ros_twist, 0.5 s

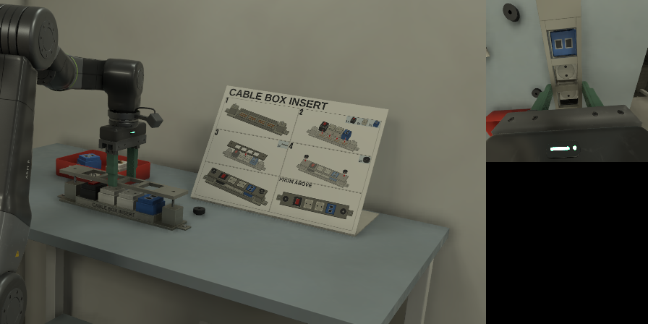R 376 387 930, 0 0 -100, -77 -64 0, 57. Base. Camera 30 -1039 1352, 40 89 -24, 92 -39 8

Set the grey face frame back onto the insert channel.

twist: {linear: {x: 0.001, y: -0.003, z: -0.018}, angular: {x: 0.00, y: 0.00, z: 0.00}}
gripper: {position: 0.047}
cmd_vel: {linear: {x: 0.000, y: 0.000}, angular: {z: 0.000}}
